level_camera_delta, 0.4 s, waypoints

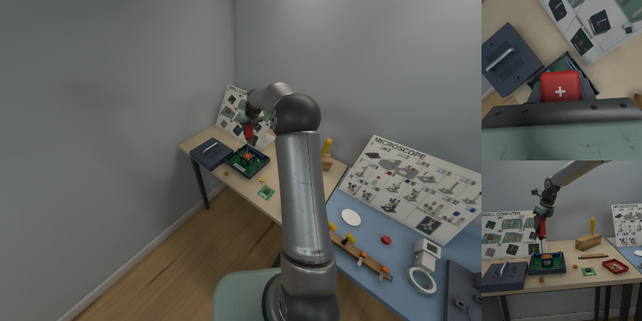R 37 517 743, -11 90 43, 97 0 25, 42. Head -5 46. Camera 741, 0 72 70, 100 0 0

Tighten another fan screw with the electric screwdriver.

R500498501500501500490
